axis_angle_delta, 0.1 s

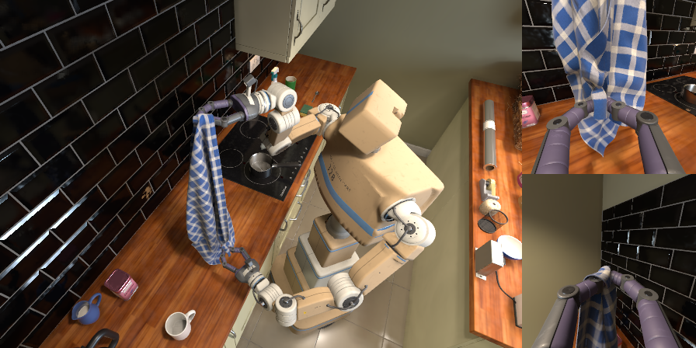R 559 -49 1713, 97 21 10, 21 -98 0, 0, tips 0 -4 146, 0 6 147. L 554 33 1146, 37 -93 -6, -93 -37 0, 0, tips 0 -1 143, 0 -17 144. Camera 625 515 2165, -24 -60 -77, -94 34 3

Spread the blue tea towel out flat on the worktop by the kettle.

right position: 0.1 0.0 0.0; rotation: 0.90 -0.36 0.23 0.2; thumb: 0.0 2.4 -1.5; index: 0.0 -3.8 -2.7
left position: 0.0 0.0 0.1; rotation: 0.50 0.86 0.10 0.2; thumb: 0.0 -1.9 -1.3; index: 0.0 3.1 -1.7
